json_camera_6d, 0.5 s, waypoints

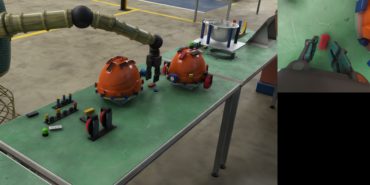R 85 -92 2095, -6 90 43, 82 29 -50, 42. Base. Camera 875, 5 -90 -43
{"arm": {"position": [0.085, -0.092, 2.095], "rotation": [0.571, -0.319, 0.757, 0.819, 0.290, -0.496], "gripper": 0.042}, "base": [0.000, 0.000, 0.000]}

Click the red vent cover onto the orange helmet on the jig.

{"arm": {"position": [0.083, -0.062, 2.110], "rotation": [0.571, -0.326, 0.753, 0.818, 0.294, -0.494], "gripper": 0.042}, "base": [0.000, 0.000, 0.000]}
